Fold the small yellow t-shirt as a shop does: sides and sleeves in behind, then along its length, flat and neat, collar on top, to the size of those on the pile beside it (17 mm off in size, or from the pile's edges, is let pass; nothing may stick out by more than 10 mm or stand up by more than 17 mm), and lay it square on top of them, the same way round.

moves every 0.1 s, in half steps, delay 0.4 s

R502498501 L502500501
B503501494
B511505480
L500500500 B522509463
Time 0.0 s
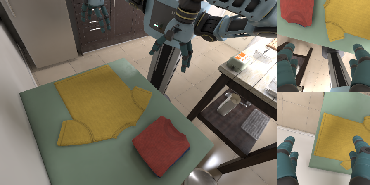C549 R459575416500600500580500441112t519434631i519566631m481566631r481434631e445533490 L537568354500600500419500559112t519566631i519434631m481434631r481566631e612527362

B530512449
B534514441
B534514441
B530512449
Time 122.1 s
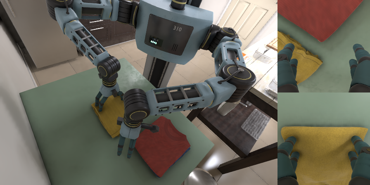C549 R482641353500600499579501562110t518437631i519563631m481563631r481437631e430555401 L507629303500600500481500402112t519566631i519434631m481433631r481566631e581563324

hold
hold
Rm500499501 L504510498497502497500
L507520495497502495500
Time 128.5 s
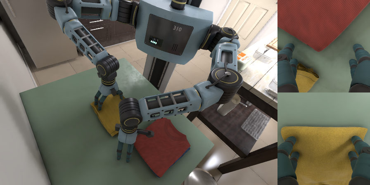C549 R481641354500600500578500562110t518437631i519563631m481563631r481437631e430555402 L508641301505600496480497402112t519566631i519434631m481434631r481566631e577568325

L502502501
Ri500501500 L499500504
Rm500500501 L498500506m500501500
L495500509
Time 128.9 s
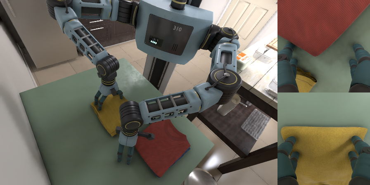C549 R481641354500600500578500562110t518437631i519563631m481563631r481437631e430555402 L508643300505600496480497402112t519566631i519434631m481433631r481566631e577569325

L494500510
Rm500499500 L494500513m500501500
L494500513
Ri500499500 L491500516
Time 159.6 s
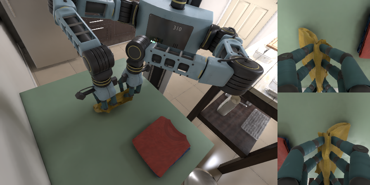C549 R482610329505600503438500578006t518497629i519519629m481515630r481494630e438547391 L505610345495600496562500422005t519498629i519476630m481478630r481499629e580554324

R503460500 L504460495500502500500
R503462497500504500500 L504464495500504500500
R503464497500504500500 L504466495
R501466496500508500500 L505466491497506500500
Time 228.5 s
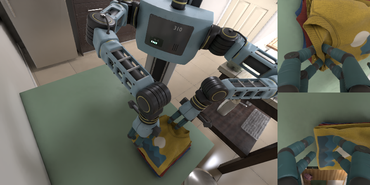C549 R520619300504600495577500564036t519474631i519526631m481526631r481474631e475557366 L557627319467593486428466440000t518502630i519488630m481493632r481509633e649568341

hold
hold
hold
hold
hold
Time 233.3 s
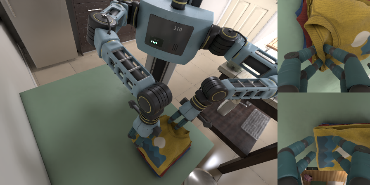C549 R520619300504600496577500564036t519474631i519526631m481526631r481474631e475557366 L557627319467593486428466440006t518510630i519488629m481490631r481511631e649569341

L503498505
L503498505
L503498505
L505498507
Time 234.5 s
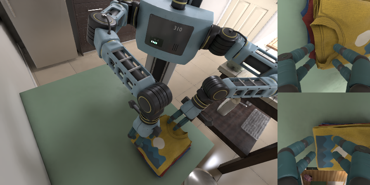C549 R520619300504600496577500564036t519474631i519526631m481526631r481474631e475557366 L559627322467593486428466440036t518526631i519473631m481474631r481527631e652568344

L509486502
L505478497504500495500
L506470490502500494500
L506464487504500493500
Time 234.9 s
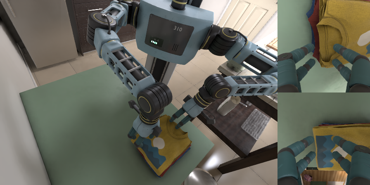C549 R520619300504600496577500564036t519474631i519526631m481526631r481474631e475557366 L562626323468594487427467440036t518526631i519473631m481474631r481527631e654567346

L506464484502500491500
L506468481504500490500
L506476476505500491500
L501482472505500491500
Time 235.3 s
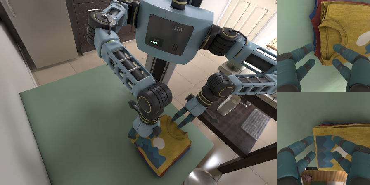C549 R520619300504600496577500564036t519474631i519526631m481526631r481474631e475557366 L563622322470595488427470439036t518526631i519473631m481474631r481527631e654566345

L495486463505498491500
L490488454505500491500
L485490447505500491500e461494463
L479490442505500491500
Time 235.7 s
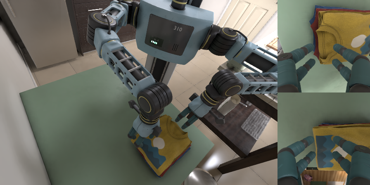C549 R520619300504600496577500564036t519474631i519526631m481526631r481474631e475557366 L564617318475597491425475439036t518526631i519473631m481474631r481527631e651565343

L476490439505498491500
L472492438505498491500
L469494441504500493500
L467494444504500493500
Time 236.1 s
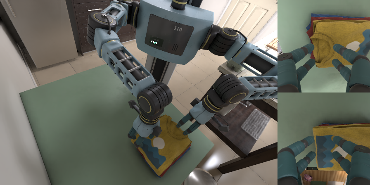C549 R520619300503600496577500564036t519474631i519526631m481526631r481474631e475557366 L563616308481598495424482438036t518526631i519473631m481474631r481527631e645565337

L466496451501500493500
L465496458501500493500
L464498465501500493500
L464498471502500494500
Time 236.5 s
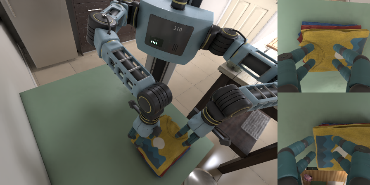C549 R520619300503600496577500564036t519474631i519526631m481526631r481474631e475557366 L558615297486599499423488437036t518526631i519473631m481474631r481527631e635564330

L464500474502500494500
L465502477501500496500
L466504478501500496500
L467506477501500496500
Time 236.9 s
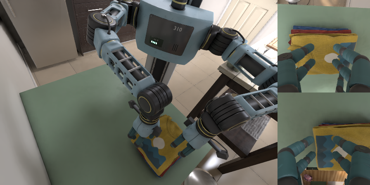C549 R520619300503600496577500564036t519474631i519526631m481526631r481474631e475557366 L552614290490600501423493437036t518526631i519473631m481474631r481527631e625564325

L467506477501500496500
L467508477501498496500
L468510479
L469510481500500497500
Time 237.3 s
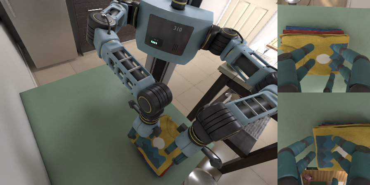C549 R520619300503600496577500564036t519474631i519526631m481526631r481474631e475557366 L547615286493600503423496437036t518526631i519473631m481474631r481527631e617564323

L471512482500500497500
L473512482500500497500
L481508488
hold
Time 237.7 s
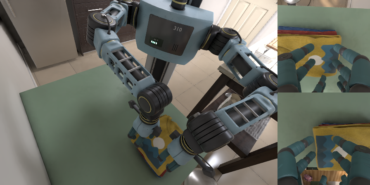C549 R520619300504600496577500564036t519474631i519526631m481526631r481474631e475557366 L542617282495600504423499436036t518526631i519473631m481474631r481527631e608565321

hold
hold
R502506507 L502506504
R502514510 L502514507
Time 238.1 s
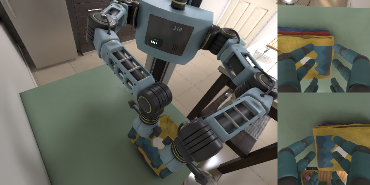C549 R520619300504600496577500564036t519474631i519526631m481526631r481474631e475557366 L538619279497600504423500436036t518526631i519473631m481474631r481527631e602565321

R504520511 L503518508
R504520511 L505520510
R504518511 L505518510
R505516510 L505518510
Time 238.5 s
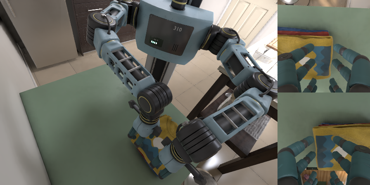C549 R520620300504600496577500564036t519474631i519526631m481526631r481474631e475557366 L538620279497600504423500436036t518526631i519473631m481474631r481527631e603565321

R503516508 L503516508
R502516507 L502514507
R500514506 L502512504
R499512504 L500512503
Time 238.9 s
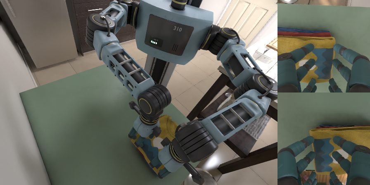C549 R521623302504600496577500564036t519474631i519526631m481526631r481474631e474559366 L538623280497600504423500436036t518526631i519473631m481474631r481527631e604567321

R499512504 L500512503
R499510504 L499510504
R500510503 L499510504
R500508503 L499508504
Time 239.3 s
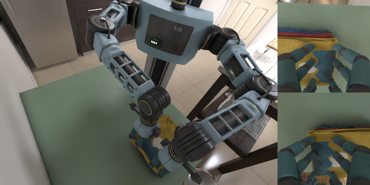C549 R522626302503600496577500564036t519474631i519526631m481526631r481474631e474560366 L539626281497600504423500436036t518526631i519473631m481474631r481527631e605568321

R500508503 L500508503
R499506504 L500506503
R497504503
hold
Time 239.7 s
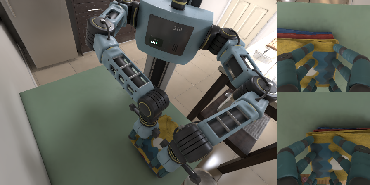C549 R522628302504600496577500564036t519474631i519526631m481526631r481474631e474561366 L539628281497600504423500436036t518526631i519473631m481474631r481527631e605569321

hold
R500500503
hold
hold
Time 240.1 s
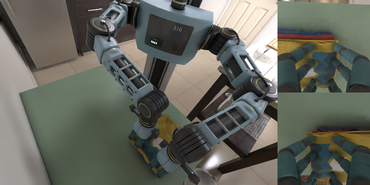C549 R522629302504600496577500564036t519474631i519526631m481526631r481474631e474561366 L539629281497600504423500436036t518526631i519474631m481474631r481527631e605569321

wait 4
R499502502 L499502502
L499504502
R500504503 L500506503
R500506503 L500506503
R500506503 L500506503r500499500
R499506502
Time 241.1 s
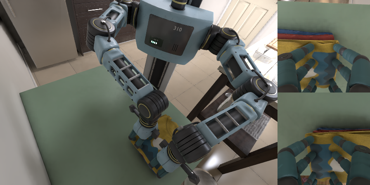C549 R522629302504600496577500564036t519474631i519526631m481526631r481474631e475562366 L539629281497600504423500436036t518526631i519474631m481474631r481527631e604569321

Li500501500
R500504503i500501500 L500504503
R500504503 Li500501501
Rt499501500m500500501 L500504503i500500501
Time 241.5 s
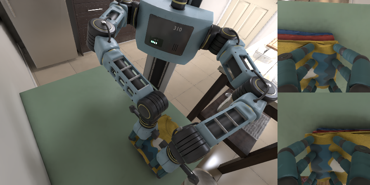C549 R522630302504600496577500564036t519474631i519526631m481526631r481474631e475562366 L539630281497600504423500436036t518526631i519474631m481474631r481526631e604570321

R499506502i500501500 L499504502
hold
Rr500499501 L499506502
Rm500501500
hold
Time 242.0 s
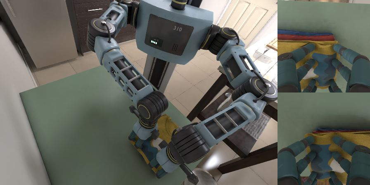C549 R522630302504600496577500564035t518474631i519526631m481525631r481474631e475562366 L539630281497600504423500436035t518526631i519475631m481474631r481526631e604570321

L500504503i500499500
Rt501500500i500502501 Lt501500500
hold
hold
Lm500500501
Rm500502500r500500499
Li500498500
Rt500500499 Lt499499500
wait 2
Rr500500501
R500502503t499499501 L500502503
R500496503499502502500i500499500m500499500r500501500 L502494501
R499488504t500503500i500493499m500493499r500506499 L502486501t500501500
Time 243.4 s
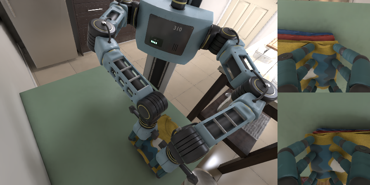C549 R522630302504600496577500564036t519474630i519526631m481526631r481474631e475562366 L539631281497600504423500436035t518526631i519474631m481474631r481526631e604570321

R499484504t500508498i500488497m500488497r500512497 L500480503
R502480504t500506499i500491498m500491498r500509498 L502478504
R502480504i500495499m500495499r500505499 L502478504i500501500m500500499
R503480505i500499501m500499501r500500501 L503480505i500501500
R506484508i500501501m500501501 L506484508
R511488512r500498501 L509488514
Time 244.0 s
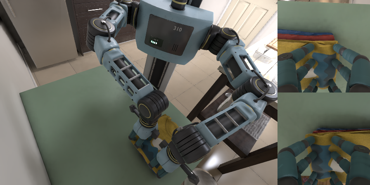C549 R522628303503600496577500563022t518480630i519517629m481518629r481482629e474561366 L539628281497600504423500436037t518526631i519473631m481474632r481526631e605569321

R517490517t500494501i500510501m500509501r500491501 L517490517
R521490524i500509501r500492501 L523490523
R524492527 L527490527
R529492528m500504501 L529492528
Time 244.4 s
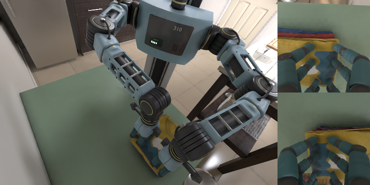C549 R523626303503600496577501563021t518480630i519517630m481517630r481482630e474559366 L540625282497600504423500436036t518526631i519474631m481474631r481526631e607568321

R529494528 L529494528
R527496527 L529496528
R527500527 L527500527
R526504525 L526502525
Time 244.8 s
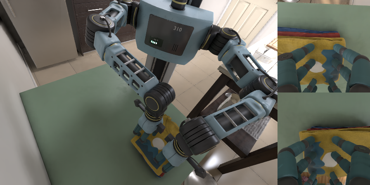C549 R526624307503600495577501563034t518475631i519525631m481525631r481475631e474558366 L544624285497600504423500436036t518526631i519474631m481474631r481526631e613568322

R524506524 L524506524
R523508523 L523508523
R518510521 L518510519
R514512518 L514512515
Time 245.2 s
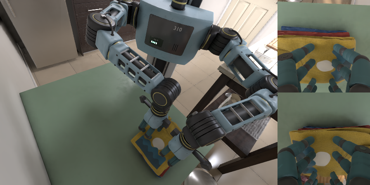C549 R531624311503600495577501563035t518474631i519525631m481526631r481475631e475558366 L549624289496600504423500436036t518526631i519474631m481474631r481526631e619568323

R509512511 L509512511
R505514507 L505514507
R502514504 L503514505
R502516504 L502516504
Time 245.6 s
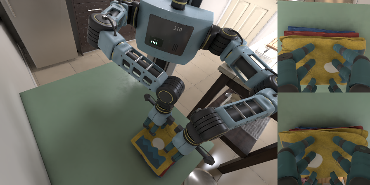C549 R535626315503600496577501563035t518474631i519525631m481526631r481475631e476558365 L553626293496600504423500436036t518526631i519474631m481474631r481526631e623568325

R500516503 L502516504
R500516503 L500514503
R499512504 L500512503
R499510504 Lt500499500
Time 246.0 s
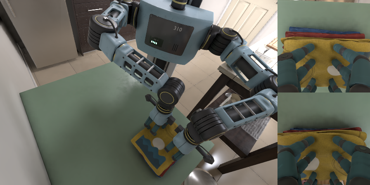C549 R536628315503600496577500563035t518474631i519525631m481526631r481475631e476559365 L553628293497600504423500436036t518526631i519474631m481474631r481526631e624569325

Ri500501501 L500506503
hold
Rt501500500i500502501r500499500 Lm500499501r500501500
hold
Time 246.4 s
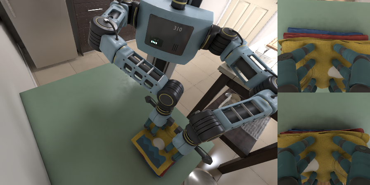C549 R536630315503600495577501563035t518474631i519525631m481526631r481474631e476560365 L554630294497600504423500436036t518526631i519474631m481474631r481526631e624570325

Lt501500500i500499500
Rt500500501
Ri500503501
hold
Lt500499500
R500506503i500503500
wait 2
Lt499500500
Rm500500499 Lr500500501
Rt500500499i500503501
Rr500500501 Li500499501
hold
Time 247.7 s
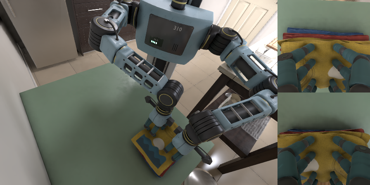C549 R536631315503600495577501563036t519474631i519526631m481526630r481474631e477560365 L554630294496600504423500436035t518526631i519474631m481474631r481526631e624570325

Lm500498500
R500504503 L500502503
R499496504501498498500m500500501r500499500 L499494504
R500488506t500499501 L499486504r500500499
R500482506i500503501 L499480504
R500480506 L499478504t501500500i500499500m500501500
R502478504i500501500 L500476506i500500499m500501500
R502478504t500501500i500498500r500501500 L502478504
R502480504 L503480505
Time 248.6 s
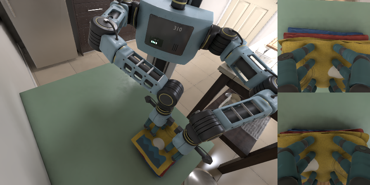C549 R537629315503600496577500564038t519473631i519527631m481526631r481473631e476560365 L554629294497600504423500436036t518526631i519474632m481473631r481526631e624570325

R503482505 L505484507
R506484508 L506484508
R509484511 L509484511
R512486513 L511484512
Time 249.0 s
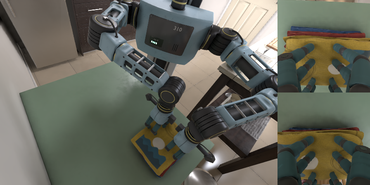C549 R537626316503600496577500564038t519474631i519527632m481526631r481474631e476558365 L554625294497600504423500436036t519526631i519474631m481474631r481526631e625568325

R514486515 L514486515
R515486516 L517486515
R518486519 L520486517
R520488520 L521488518
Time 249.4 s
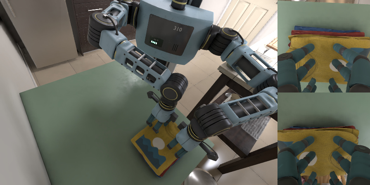C549 R538623317503600496577500564037t519474631i519526632m481526631r481474631e476557365 L556623295497600504423500436036t519526631i519474631m481474631r481526631e627567326

R523490523 L521490521
R523492523 L523492523
R521492521 L523492523
R515494516 L517494517
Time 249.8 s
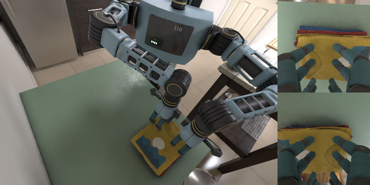C549 R541621319503600496577500564036t519474631i519526632m481526631r481474631e477555365 L558621298496600504423500436036t519526631i519474631m481474631r481526631e630567327

hold
hold
R499500502
hold
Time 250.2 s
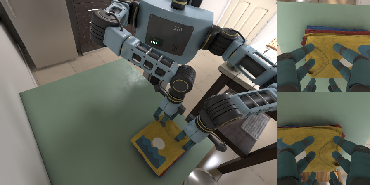C549 R545620322503600496577500564036t519474631i519526632m481526631r481474631e479554365 L562620301496600504423500436036t519526631i519474631m481474631r481526631e635566330

hold
R499504502 L497504500
R497510500 L496510499
R493516499498500499500 L494516498
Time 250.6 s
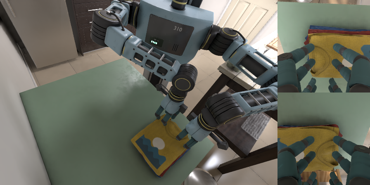C549 R546620323503600496577500564036t519474631i519526632m481526631r481474631e479554365 L563619301497600504423500436036t519526631i519474631m481474631r481526631e635566330

R493518499 L494518498
R493518499 L494518498
R494516498498500499500 L493518499
R496516499 L494518500
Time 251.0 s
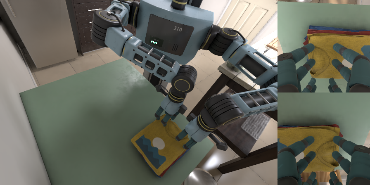C549 R545622322504600496577500564036t519474631i519526632m481526631r481474631e479555365 L562621301497600504423500436036t519526631i519474631m481474631r481526631e634567329

R496516499 L494516500
R497514500 L497514500
R498514499 L499514502
R498514499 L499514502
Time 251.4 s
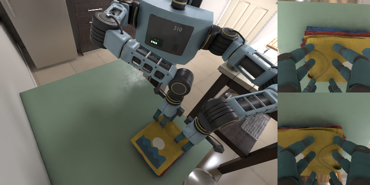C549 R545625322504600495577500564036t519474631i519526632m481526631r481474631e478557365 L561625300497600504423500436036t519526631i519474631m481474631r481526631e633568329

R500514500 L499514502
R500514500 L499512502
R500512500 L499512502
R500510500 L500510503
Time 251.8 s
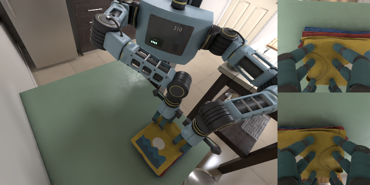C549 R544627321504600495577500564036t519474631i519526632m481526631r481474631e479558365 L561627300497600504423500436036t519526631i519474631m481474631r481526631e633569329

L500508503
R500504503i500500499
L500502503
R500502506 L502500504t499500500
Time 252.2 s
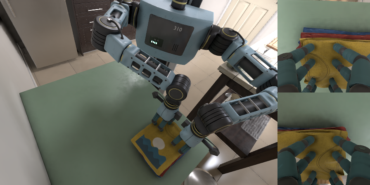C549 R544629321504600495577500564036t519474631i519526632m481526631r481474631e479559365 L561629300497600504423500436036t519526631i519474631m481474631r481526631e633570329

R502502507 L503500505r500500501
R503502508 L505500507i500500501
R505500510r500500499 L506500505
R505500510t500500499 L506500505
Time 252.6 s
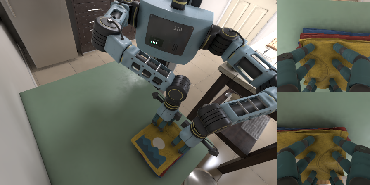C549 R545630321504600495577500564036t519474631i519526631m481526631r481474631e479559365 L561630300497600504423500436036t519526631i519474631m481474631r481526631e633570329

R505500510 L506500505r500499500
R503500508 L505500507
R502500507 L503500505i500499500
R500500506t500501500 L503500505r500498499
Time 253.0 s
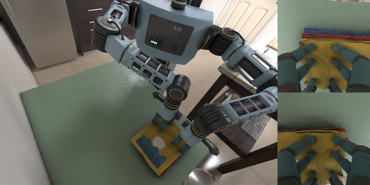C549 R545630322504600495577500564036t519473631i519526631m481526631r481474631e480559365 L562630300497600504423500436035t518526631i519475631m481474631r481527632e634570330

R500502506
Ri500500501 L502502504t501500500
R499504504r500500501 L500504503i500498500
R499504504t500502501
